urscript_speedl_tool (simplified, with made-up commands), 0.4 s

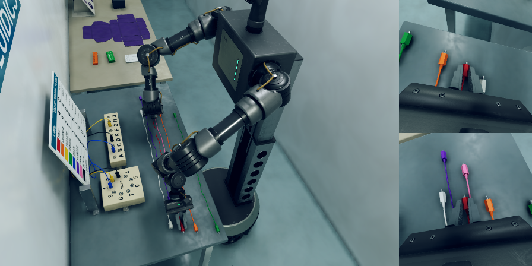R -197 1137 1205, -19 76 62, 96 0 29, 14. L 12 1138 524, 20 77 -61, -95 0 -30, 15. Base. Camera 1155, 5 73 68, 100 -8 0

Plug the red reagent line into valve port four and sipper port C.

right: speedl(in_tool([0.011, -0.008, -0.021, -0.03, -0.07, 0.01]), a=5)
right: rq_move(254)
left: speedl(in_tool([0.009, 0.006, -0.022, 0.01, -0.08, -0.02]), a=5)
left: rq_move(254)
set_base([0.000, 0.000, 0.000])
